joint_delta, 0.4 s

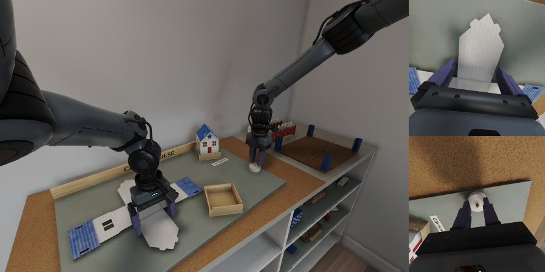R joints 71 27 -126 54 -44 10 30, 533 -326 54, 0 0 -100, -99 -11 0, 30. L joints 49 19 -79 57 -64 -29 123, 486 146 39, 0 0 -100, -9 100 0, 94. Torso joints 770. Camera 69 248 476, 77 -51 -40, -55 -83 0

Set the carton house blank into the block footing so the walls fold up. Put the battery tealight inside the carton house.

R484488499473508506496500 L494489494472520506480500
